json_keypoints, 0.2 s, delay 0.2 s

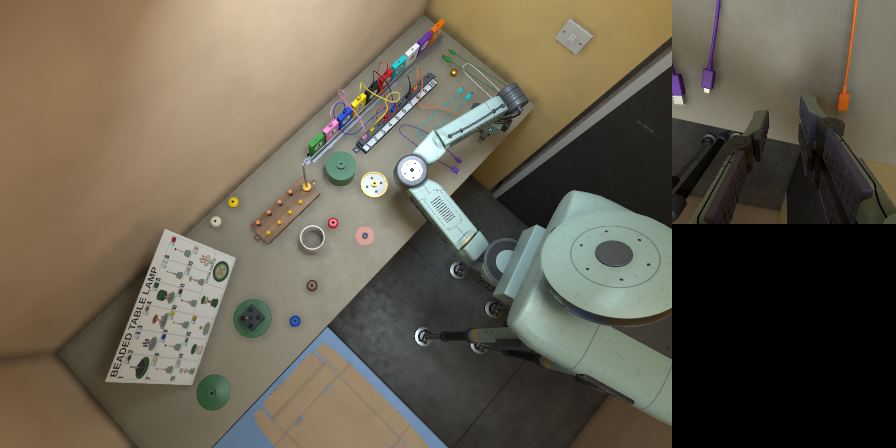R 411 -442 78, 0 0 -100, -1 -100 0, 27. Base. Camera 556 369 1440, 10 -21 -97, -87 -49 1
{"arm": {"points": [411.3, -441.1, 198.1, 411.7, -418.2, 78.0, 411.2, -465.1, 78.2]}, "base": [0.0, 0.0, 0.000]}

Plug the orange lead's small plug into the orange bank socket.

{"arm": {"points": [411.6, -441.4, 197.9, 412.0, -418.3, 77.8, 411.5, -465.2, 77.9]}, "base": [-5.4, -59.5, 0.000]}
